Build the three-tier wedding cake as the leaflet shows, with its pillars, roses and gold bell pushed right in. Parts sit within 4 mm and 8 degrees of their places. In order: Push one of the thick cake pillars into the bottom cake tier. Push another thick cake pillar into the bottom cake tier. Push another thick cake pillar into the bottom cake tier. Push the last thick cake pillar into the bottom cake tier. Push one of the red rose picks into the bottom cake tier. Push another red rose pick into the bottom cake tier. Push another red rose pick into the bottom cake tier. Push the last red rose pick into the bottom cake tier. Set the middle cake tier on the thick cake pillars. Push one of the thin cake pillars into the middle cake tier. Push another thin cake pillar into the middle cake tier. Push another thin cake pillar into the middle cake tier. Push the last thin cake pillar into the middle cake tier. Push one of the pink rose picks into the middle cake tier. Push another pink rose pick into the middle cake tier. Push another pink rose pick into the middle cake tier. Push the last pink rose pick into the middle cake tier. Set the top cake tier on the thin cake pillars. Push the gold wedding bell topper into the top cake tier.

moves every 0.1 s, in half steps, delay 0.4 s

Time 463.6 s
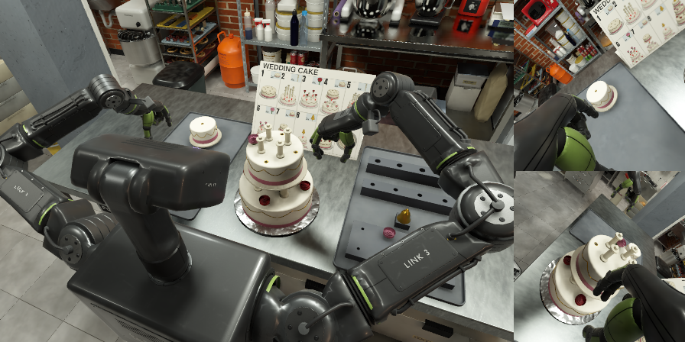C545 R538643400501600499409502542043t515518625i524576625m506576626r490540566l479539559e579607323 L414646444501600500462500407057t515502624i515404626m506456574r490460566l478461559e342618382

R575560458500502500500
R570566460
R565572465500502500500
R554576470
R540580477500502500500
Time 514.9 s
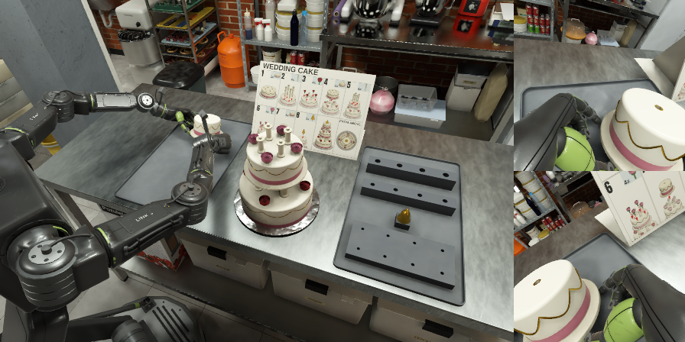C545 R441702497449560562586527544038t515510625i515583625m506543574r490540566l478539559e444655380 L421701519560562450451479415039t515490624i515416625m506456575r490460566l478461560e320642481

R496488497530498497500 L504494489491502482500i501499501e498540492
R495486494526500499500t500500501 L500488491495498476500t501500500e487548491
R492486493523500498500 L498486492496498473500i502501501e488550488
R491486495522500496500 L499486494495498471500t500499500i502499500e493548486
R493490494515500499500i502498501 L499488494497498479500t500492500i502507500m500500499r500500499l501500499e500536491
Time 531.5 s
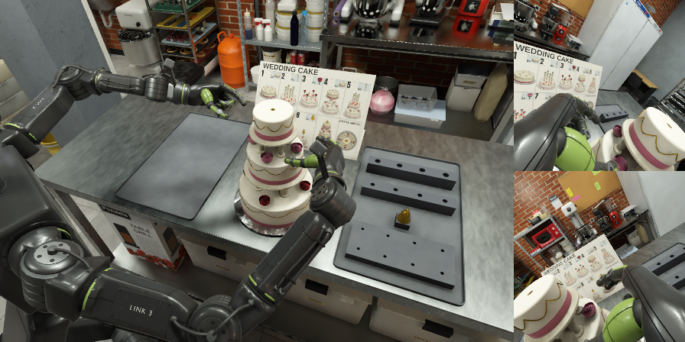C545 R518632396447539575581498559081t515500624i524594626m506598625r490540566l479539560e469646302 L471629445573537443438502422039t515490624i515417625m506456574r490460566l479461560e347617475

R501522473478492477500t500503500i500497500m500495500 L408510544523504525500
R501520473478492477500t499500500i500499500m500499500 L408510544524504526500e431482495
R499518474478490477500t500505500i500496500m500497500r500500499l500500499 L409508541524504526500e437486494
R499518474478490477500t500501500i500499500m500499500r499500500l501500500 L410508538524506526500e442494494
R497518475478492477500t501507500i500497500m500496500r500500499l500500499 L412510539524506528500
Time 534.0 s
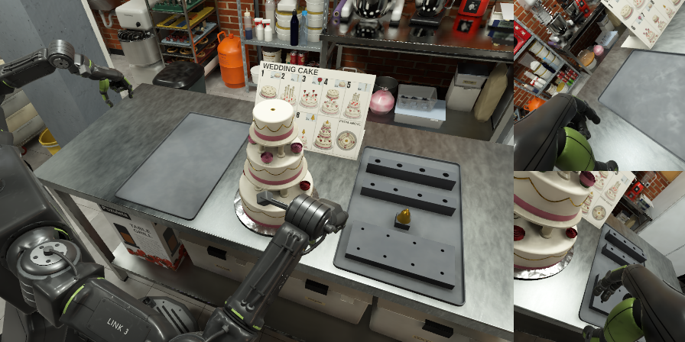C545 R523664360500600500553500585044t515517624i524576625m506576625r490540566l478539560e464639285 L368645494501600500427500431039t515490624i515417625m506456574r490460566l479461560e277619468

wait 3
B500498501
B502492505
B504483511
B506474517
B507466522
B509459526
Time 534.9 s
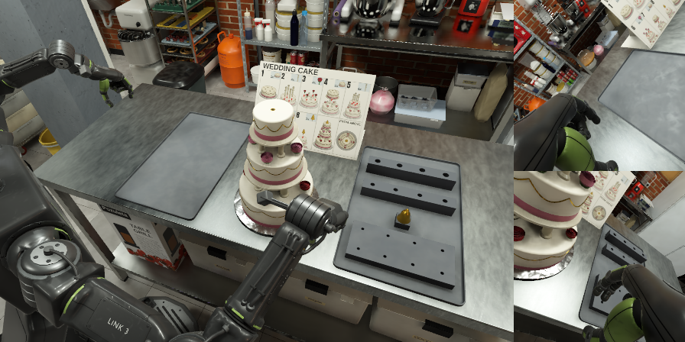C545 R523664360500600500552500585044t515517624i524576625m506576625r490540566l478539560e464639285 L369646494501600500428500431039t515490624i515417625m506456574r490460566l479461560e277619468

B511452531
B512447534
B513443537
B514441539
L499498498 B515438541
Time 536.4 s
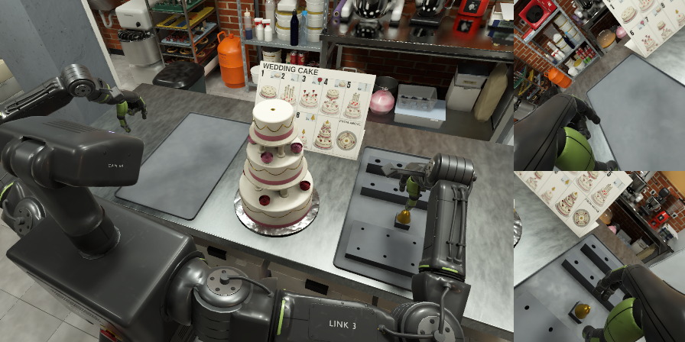C545 R583665385500600500520500598044t515517624i524576625m506576625r490540566l478539560e552639295 L392645458500600500455500411039t515490624i515417625m506456574r490460566l479461560e314619403

hold
hold
hold
hold
hold
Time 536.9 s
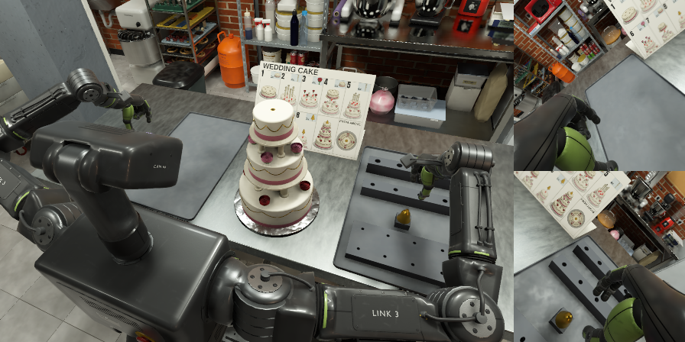C545 R593665393500600500513500599044t515517624i524576625m506576625r490540566l478539560e569639301 L398645453500600500462500408039t515490624i515417625m506456574r490460566l479461560e324619392

hold
hold
hold
hold
R495514503
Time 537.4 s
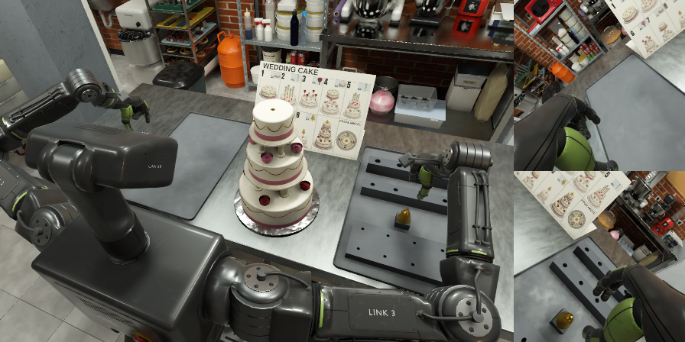C545 R592664393500600500514500599044t515517624i524576625m506576625r490540566l478539560e569639301 L397645453501600500462500408039t515490624i515417625m506456574r490460566l479461560e324619392

R494534505
R495554504
R497562504500498500500
R498554501
R497536499
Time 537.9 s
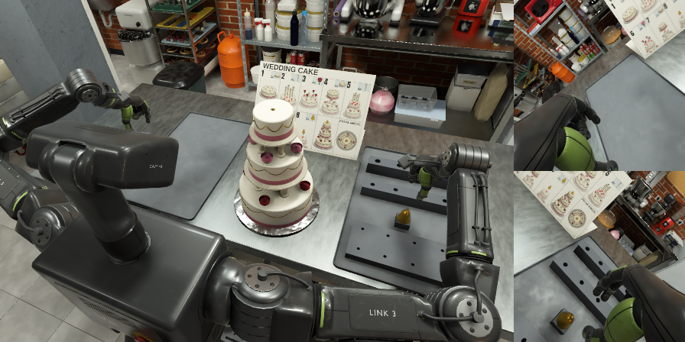C545 R592666393500600500514500599044t515517624i524576625m506576625r490540566l478539560e569639301 L397645453500600500462500408039t515490624i515417625m506456574r490460566l479461560e324619392

R497516499502500499500
hold
hold
hold
hold
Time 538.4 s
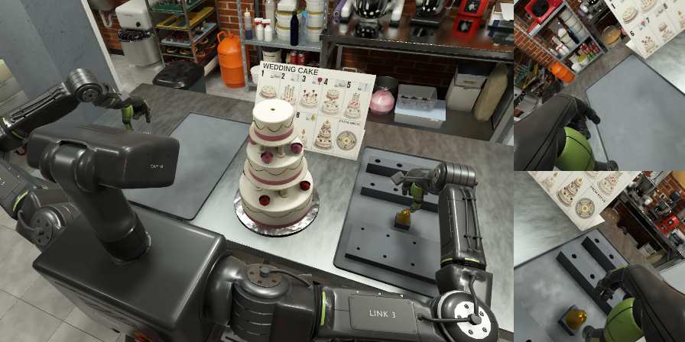C545 R591680394500600499513501599044t515517624i524576625m506576625r490540566l478539560e568642299 L397645453500600500462500408039t515490624i515417625m506456574r490460566l479461560e324619392

R501498497
hold
R501498497
hold
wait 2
R499516498
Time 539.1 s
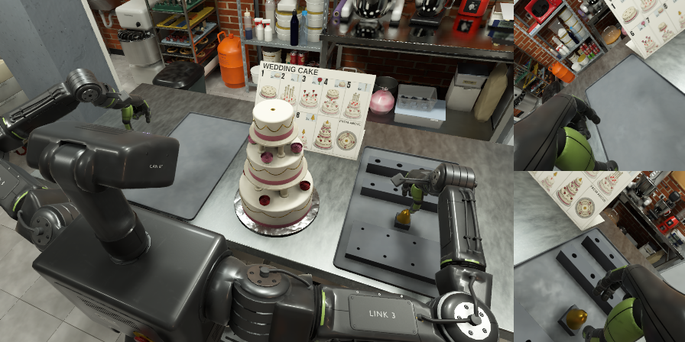C545 R592680394500600500513500599044t515517624i524576625m506576625r490540566l478539560e568642299 L397645453500600500462500408039t515490624i515417625m506456574r490460566l479461560e324619392

R500538500
R502550499
R500552500t500506500i500494500m500494500
R499548498t500512500i500488500m500488500
R499538498t500511500i500488500m500488500
R497518499t500511500i500489500m500489500
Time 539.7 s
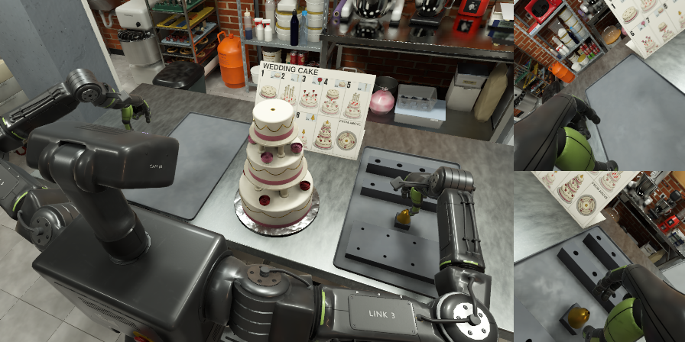C545 R592683394500600500513500599044t515517624i524576625m506576625r490540566l478539560e568643299 L397645453501600500462500408039t515490624i515417625m506456574r490460566l479461560e324619392

R497504499t500503500i500495500m500495500
Rt500502499i500499499m500499499l500500499
Rt501507498i499498499m500498498r500500498l501501498
Rt501513496i499496498m500496497r500500497l501500497
Rm500495498r500500497l501500497
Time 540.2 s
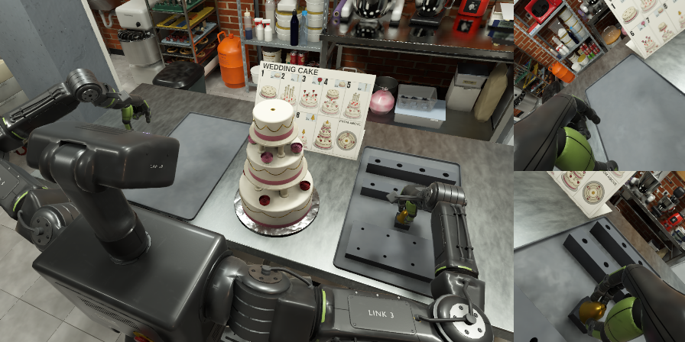C545 R592696394500600500513500599021t515528625i524564626m506564626r490540566l478539560e568646298 L397645453500600500462500408039t515490624i515417625m506456574r490460566l479461560e324619392

Rt501513497i499493498m500493498r500500497
Rt501512497r500500497l501500497
Rr500500497
Rr500500497l500500498
R499496498r500500497l500500498
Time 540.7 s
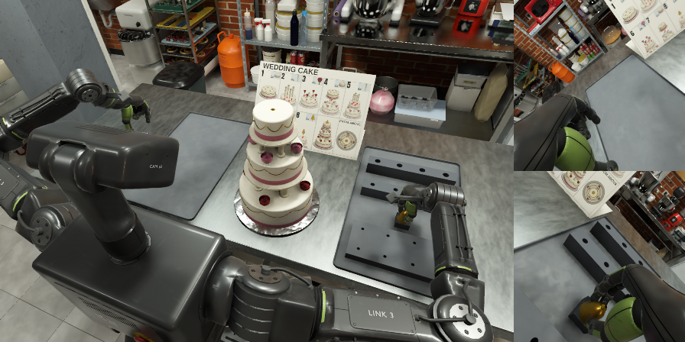C545 R592696394500600500513500599019t515529624i524563625m506564625r490540564l479539557e568646298 L397645453501600500462500408039t515490624i515417625m506456574r490460566l479461560e324619392

R499478498
R499456498
R496430500r499501498l500501499
R489412501
R481400502
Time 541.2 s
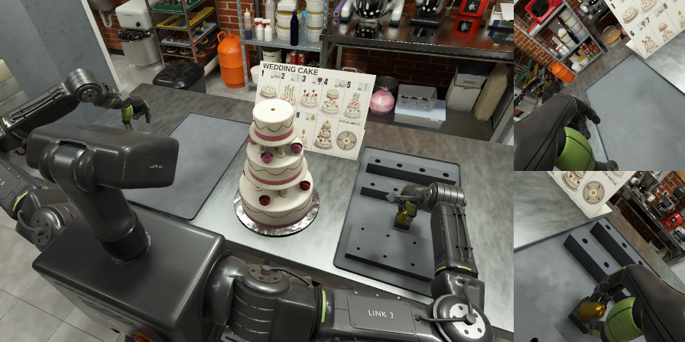C545 R592696394500600500513500599019t515529624i524563625m507563625r490540559l479539553e568646298 L397645453500600500462500408039t515490624i515417625m506456574r490460566l479461560e324619392

R471396505r500502499l500501499
R460398510e504478522
R451404514
R443408516
R437414517
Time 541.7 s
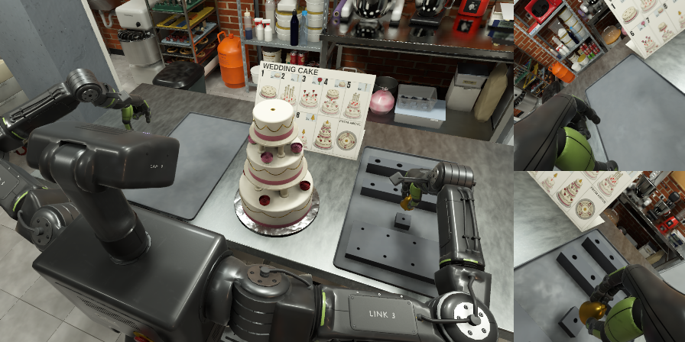C545 R590677395500600500513500599019t515529624i524563625m507563625r490541557l479540552e568642299 L397645453500600500462500408039t515490624i515417625m506456574r490460566l479461560e324619392

R429420518
R425424520
R424428521
R418432523
R416434524
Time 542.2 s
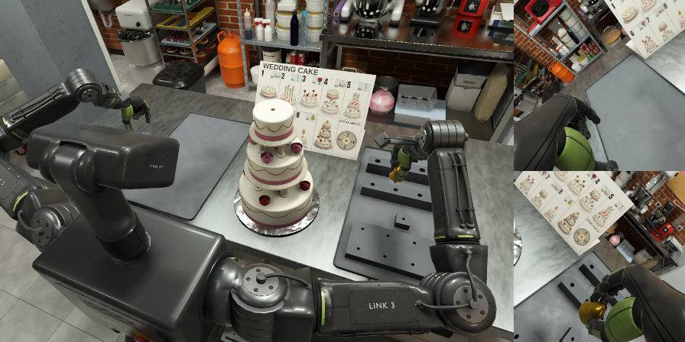C545 R577652399500600500513500599019t515529624i524563625m507563625r490542556l478541551e569637308 L397645453500600500462500408039t515490624i515417625m506456574r490460566l479461560e324619392

R416436524
R417436522e481460562
R415434522e475454565
R418436523e470450563
R416436524e467436551
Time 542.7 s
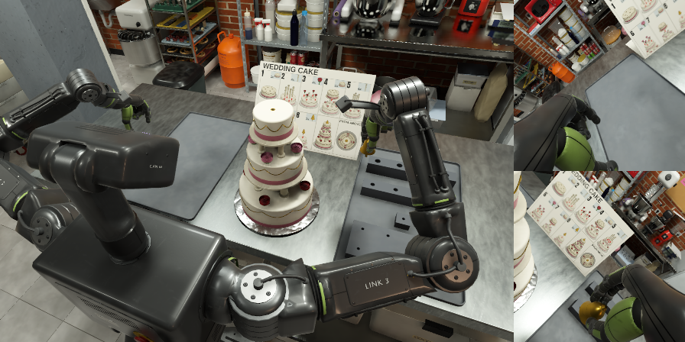C545 R556633405500600500513500599019t515529624i524563625m507563625r490542556l478541551e567631324 L397645453500600500462500408039t515490624i515417625m506456574r490460566l479461560e324619392

R415436522e464428541
R415436522e459428539
R415442522e454430538
R414446523e448434536
R414456523e446446539
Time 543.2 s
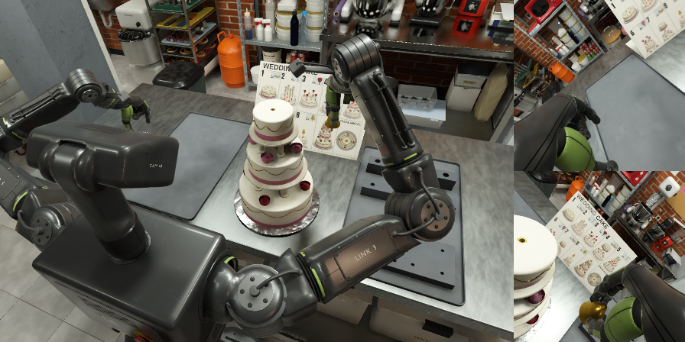C545 R533616412500600500513500599019t515529624i524563625m507563625r490542556l478541551e560618340 L397646453500600500462500408039t515490624i515417625m506456574r490460566l479461560e324619392

R420474523
R445498515t502513497l500501500
R474516506
R493516499
R502506495
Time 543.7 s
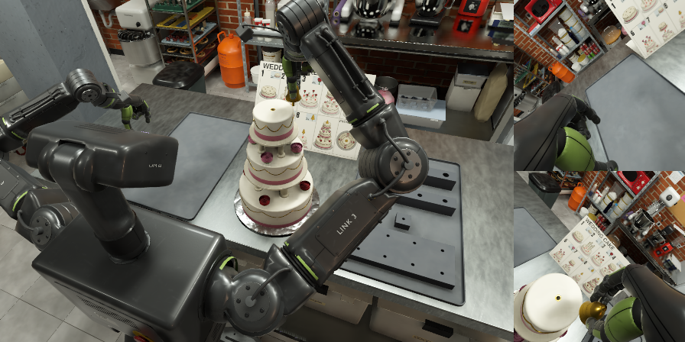C545 R512602419500600500513500599019t515529624i524563625m507563625r490542556l478541551e547599350 L397646453501600500462500408039t515490624i515417625m506456574r490460566l479461560e324619392

hold
hold
R499498498
R499502498
R497506499
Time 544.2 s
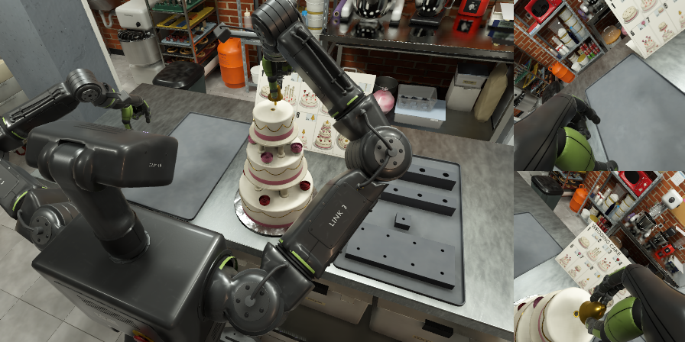C545 R502603422500600500513500599019t516529624i524563625m507563625r490543556l478542551e544599354 L397646453501600500462500408039t515490624i515417625m506456574r490460566l479461560e324619392

R497506499
R496506497
R496508497
R497508499498500501500
R499508498
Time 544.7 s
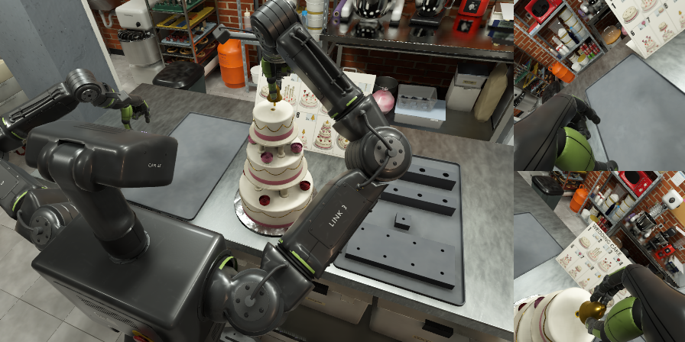C545 R501604422500600500513500599019t516529624i524563625m507563625r490543556l478542551e544599354 L397646453501600500462500408039t515490624i515417625m506456574r490460566l479461560e324619392

R500508496
R502508495
R503508496
R501508497
R501508497
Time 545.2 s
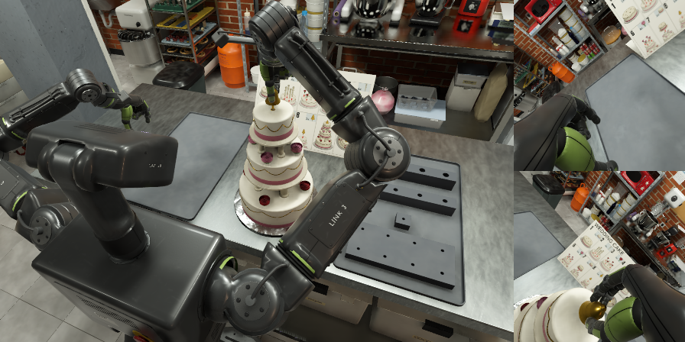C545 R500607423500600499513501599019t516529624i524563625m507563625r490543556l478542551e543600355 L397646453501600500462500408039t515490624i515417625m506456574r490460566l479461560e324619392

R501508497
R501508497
R501508497
R503508496
R503508496
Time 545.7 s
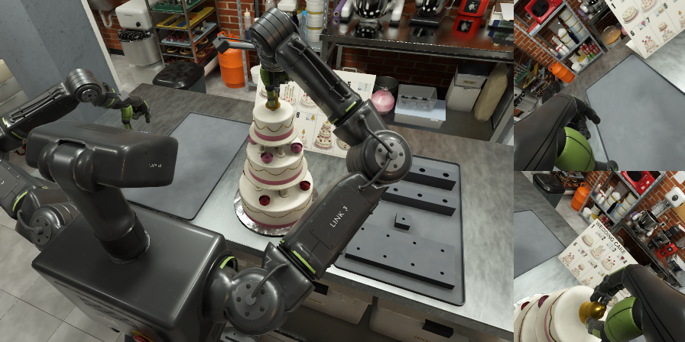C545 R500609422500600499513501599019t516529624i524563625m507563625r490543556l478542551e545602355 L397646453501600500462500408039t515490624i515417625m506456574r490460566l479461560e324619392

R501508497
hold
R501498497
hold
hold
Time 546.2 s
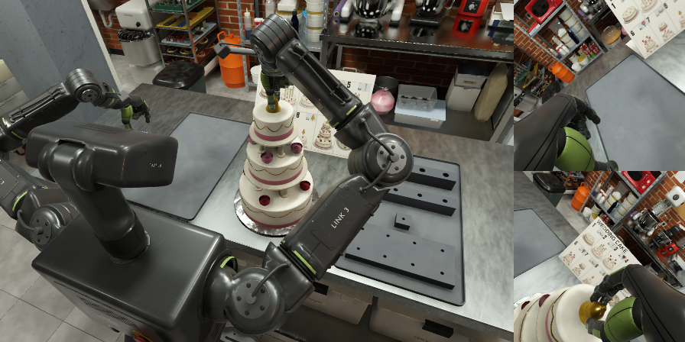C545 R500612423500600499513501599019t516529624i524563625m507563625r490543556l478542551e545604355 L397646453501600500462500408039t515490624i515417625m506456574r490460566l479461560e324619392

hold
R502498495
hold
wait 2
R502498495
R501498493
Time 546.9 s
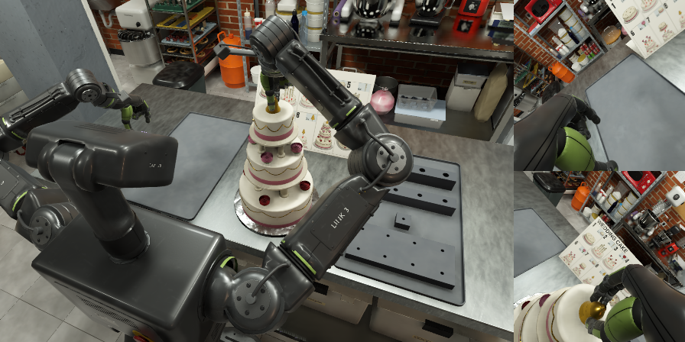C545 R500612423500600499513501599019t516529624i524563625m507563625r490543556l478542551e545604355 L397646453501600500462500408039t515490624i515417625m506456574r490460566l479461560e324619392

hold
R500498496
Rt500511497i499495499m499494498
Rt500505499i500498500m500497499
R500496496t500499500i500501500m500501500
Rt500497500i500502500m500503500
Rt500496500i500504500m500504500
Rt500492500i500509500m500509500r500498502l500499501
